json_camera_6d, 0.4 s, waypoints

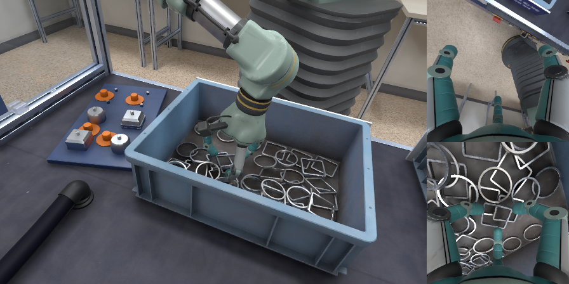R 31 43 591, -24 72 65, -2 -68 74, 54, tips 0 -35 136, 31 18 137, -31 18 137. L 698 -312 535, -7 75 65, -83 32 -46, 142, tips 0 82 147, 71 -41 147, -71 -41 147. Base. Camera 443, 7 -75 -65
{"right": {"position": [0.031, 0.043, 0.591], "rotation": [-0.971, -0.163, -0.177, -0.021, -0.676, 0.737], "gripper": 0.054, "thumb": [0.000, -0.035, 0.136], "index": [0.031, 0.018, 0.137], "middle": [-0.031, 0.018, 0.137]}, "left": {"position": [0.698, -0.312, 0.535], "rotation": [0.555, 0.574, -0.602, -0.829, 0.320, -0.458], "gripper": 0.142, "thumb": [0.000, 0.082, 0.147], "index": [0.071, -0.041, 0.147], "middle": [-0.071, -0.041, 0.147]}, "base": [0.000, 0.000, 0.000]}

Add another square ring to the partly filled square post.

{"right": {"position": [0.031, 0.044, 0.591], "rotation": [-0.971, -0.163, -0.178, -0.021, -0.678, 0.735], "gripper": 0.036, "thumb": [0.000, -0.030, 0.134], "index": [0.027, 0.015, 0.135], "middle": [-0.025, 0.014, 0.134]}, "left": {"position": [0.698, -0.311, 0.534], "rotation": [0.555, 0.574, -0.602, -0.829, 0.321, -0.458], "gripper": 0.142, "thumb": [0.000, 0.082, 0.147], "index": [0.071, -0.041, 0.147], "middle": [-0.071, -0.041, 0.147]}, "base": [0.000, 0.000, 0.000]}
